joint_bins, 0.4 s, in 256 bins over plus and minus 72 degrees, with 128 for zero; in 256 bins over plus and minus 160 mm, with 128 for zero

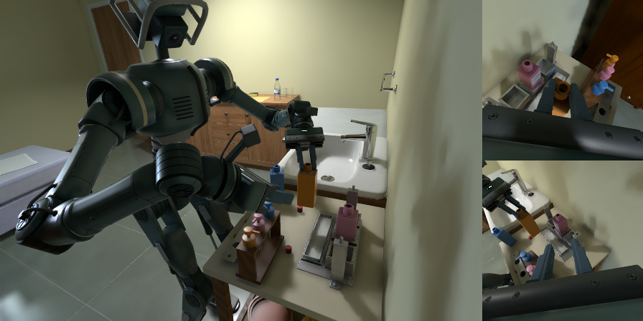R joints 27 56 -10 104 -80 69 -39, 500 -258 285, 43 73 -53, 86 -50 0, 30. L joints 41 32 -45 110 -114 60 -14, 487 12 214, 33 -74 -58, -92 -40 -1, 23. Torso joints 446. Base. Camera 642 -641 546, -45 79 -42, 88 46 -8

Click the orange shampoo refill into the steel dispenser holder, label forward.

128 128 128 128 128 128 128 69 142 118 130 83 153 130 87 33 128 128 128 128
